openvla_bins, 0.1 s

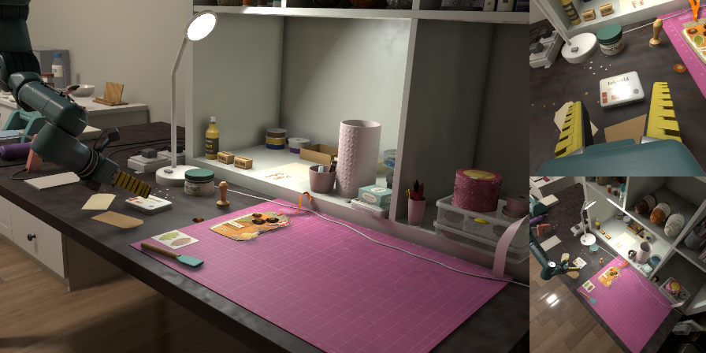R -314 26 1263, 48 38 79, 79 20 -58, 92. Base. Camera 1197, 4 -96 -28

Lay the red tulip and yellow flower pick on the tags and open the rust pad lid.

130 133 133 128 128 128 255 128 128 128
